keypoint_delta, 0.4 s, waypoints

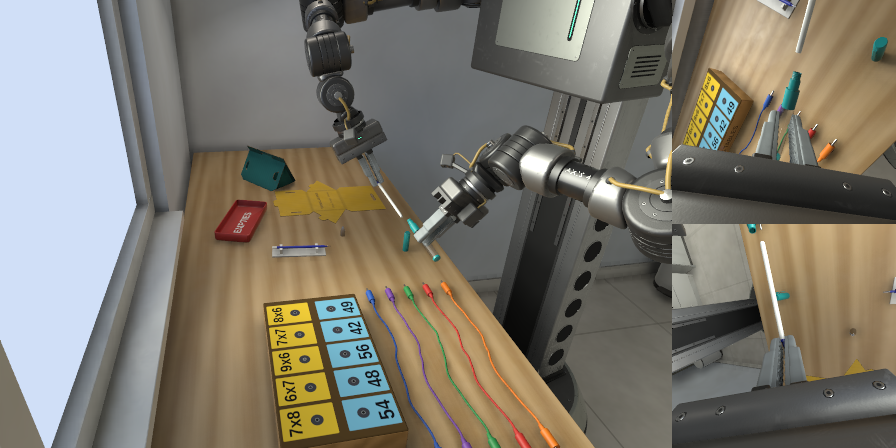R 102 415 966, 47 88 -6, -87 44 -23, 5. L 187 460 790, -64 77 -6, 68 59 44, 13. Base. Camera 1323, 1 48 88, 100 -3 0

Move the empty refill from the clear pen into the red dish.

R400526572452520462438512471 L500500500492492494509507505 B500500500
